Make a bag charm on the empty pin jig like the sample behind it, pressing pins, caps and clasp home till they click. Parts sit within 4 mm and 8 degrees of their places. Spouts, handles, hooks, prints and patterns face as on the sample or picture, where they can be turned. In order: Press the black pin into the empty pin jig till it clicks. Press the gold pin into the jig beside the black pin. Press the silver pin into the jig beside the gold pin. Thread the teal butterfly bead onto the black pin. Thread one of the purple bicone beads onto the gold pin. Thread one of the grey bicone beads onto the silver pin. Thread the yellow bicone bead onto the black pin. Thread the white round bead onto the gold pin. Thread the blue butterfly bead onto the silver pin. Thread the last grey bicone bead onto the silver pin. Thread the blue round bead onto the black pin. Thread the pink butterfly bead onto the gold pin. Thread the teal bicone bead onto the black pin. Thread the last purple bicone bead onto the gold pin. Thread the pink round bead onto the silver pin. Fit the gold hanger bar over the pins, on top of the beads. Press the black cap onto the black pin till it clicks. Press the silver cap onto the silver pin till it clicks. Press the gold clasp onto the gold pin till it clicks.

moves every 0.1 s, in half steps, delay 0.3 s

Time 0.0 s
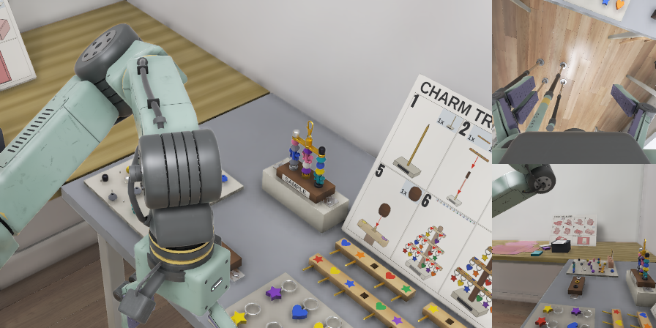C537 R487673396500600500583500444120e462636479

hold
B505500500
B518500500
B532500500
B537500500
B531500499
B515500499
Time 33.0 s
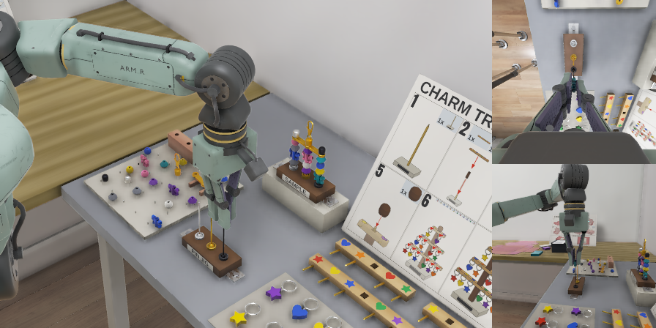C537 R497706489500600500577500564007e409650514

R499546498
R500544500
R500544500
R500532500
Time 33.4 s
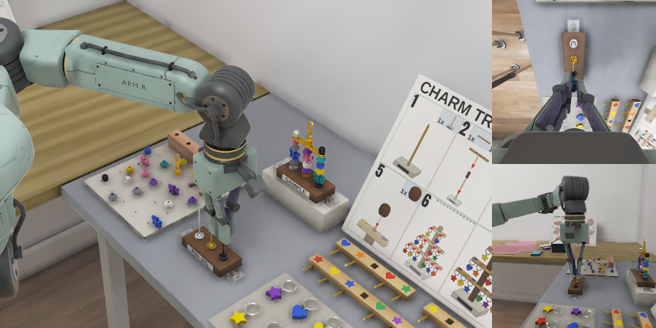C537 R496715489500600500577500564007e410653515

R500514500500500500506
R500504500
hold
hold
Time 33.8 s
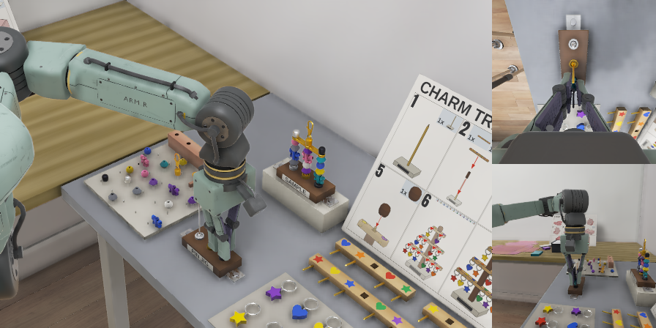C537 R496722489500600500577500564009e410657515

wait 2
R500482500
R500460500
R500430500
R499406503e496452489
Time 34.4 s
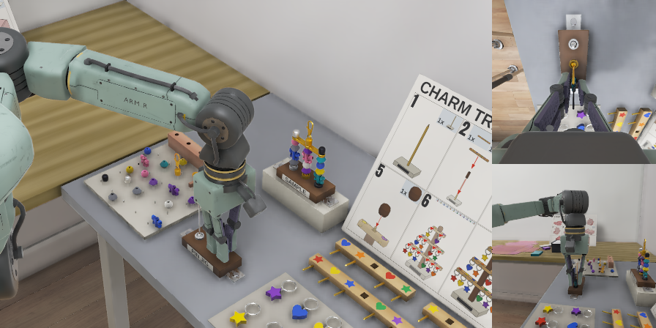C537 R496722489500600500577500564013e410656515

R496406509501504502500e493452488
R491418521501510502507e490466490
R482460545500514500500e475498496
R474504568500518500500e463522500
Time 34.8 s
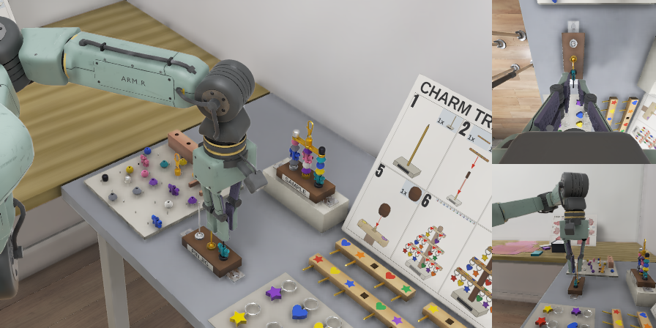C537 R496705489501600500577500564013e409648513

R468536582500520500500e460538502
R468554585500520500500e460544502
R468560585500518500500e462546501
R466562586501518502500e465542499
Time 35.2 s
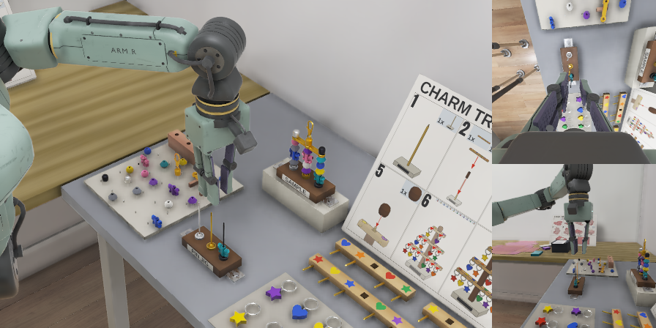C537 R492699501500600500584500554020e402651513

R469564575501520502500e469542499
R475566562502520499500e478536498
R485556538502516499500e486528499
R493538516503512501500
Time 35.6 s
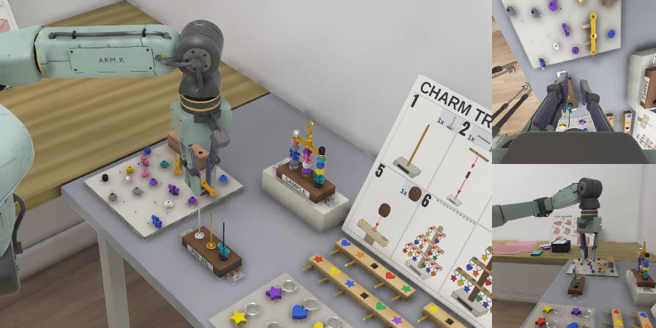C537 R485712519500600499591500542020e394661513

R499518503
R501506502
hold
hold
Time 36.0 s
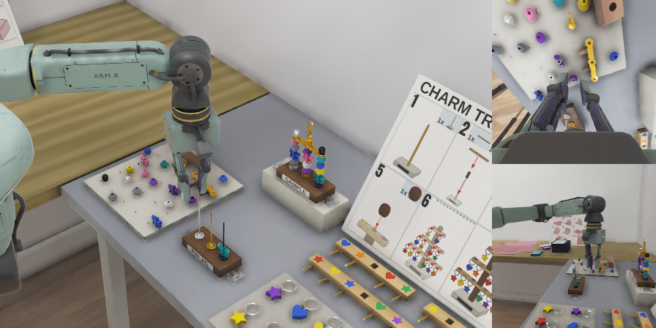C537 R482723526500600500595500532020e393665513

R499514498
R499526498
R499522498
R500514500
